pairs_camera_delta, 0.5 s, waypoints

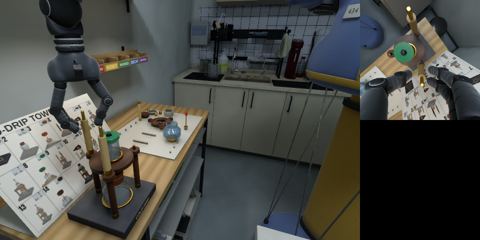R -253 3 518, 0 92 40, -88 19 -44, 36, tips 0 -30 177, 15 28 178, -15 28 178. Base. Camera 492, 1 -91 -40

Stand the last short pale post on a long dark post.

position x=+0 y=-52 z=-16 thumb thumb_x=+0 thumb_y=+0 thumb_z=+0 index index_x=+0 index_y=+0 index_z=+0 middle middle_x=+0 middle_y=+0 middle_z=+0 | base forward=+0 left=+0 turn_left=+0.0
